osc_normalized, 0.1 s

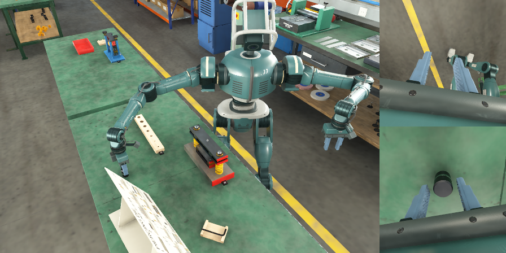R 450 -615 44, 1 1 -100, 86 51 1, 48. L 400 349 150, 0 0 -100, 3 -100 0, 40. Base. Camera 1452 -199 1067, -79 -7 -61, -6 100 -4

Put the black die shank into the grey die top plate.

[0.000, 0.001, -0.025, 0.000, 0.000, 0.000, 0.86, 0.000, 0.000, 0.000, 0.000, 0.000, 0.000, 0.28, 0.000, 0.000, 0.000]
